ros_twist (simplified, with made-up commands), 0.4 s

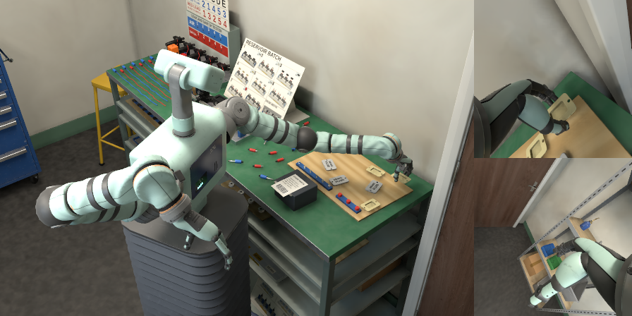R 356 -433 504, 0 0 -100, 100 0 0, 81, tips 13 -10 103, 18 89 104, 3 90 105. L 583 540 62, 0 0 -100, -45 -89 0, 40, tips 12 -12 105, 20 -65 105, 6 -65 105. Base. Camera 768 -1016 1284, -39 69 -60, 88 46 -4

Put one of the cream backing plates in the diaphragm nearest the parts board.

right_twist: {linear: {x: 0.000, y: 0.000, z: 0.000}, angular: {x: 0.00, y: 0.00, z: 0.00}}
right_gripper: {position: 0.081}
right_thumb: {thumb_x: 0.000, thumb_y: 0.000, thumb_z: 0.000}
right_index: {index_x: 0.000, index_y: 0.000, index_z: 0.000}
right_middle: {middle_x: 0.000, middle_y: 0.000, middle_z: 0.000}
left_twist: {linear: {x: -0.101, y: 0.015, z: 0.075}, angular: {x: 0.00, y: 0.00, z: 0.00}}
left_gripper: {position: 0.036}
left_thumb: {thumb_x: 0.000, thumb_y: 0.000, thumb_z: 0.000}
left_index: {index_x: 0.000, index_y: 0.000, index_z: 0.000}
left_middle: {middle_x: 0.000, middle_y: 0.000, middle_z: 0.000}
cmd_vel: {linear: {x: 0.000, y: 0.000}, angular: {z: 0.000}}
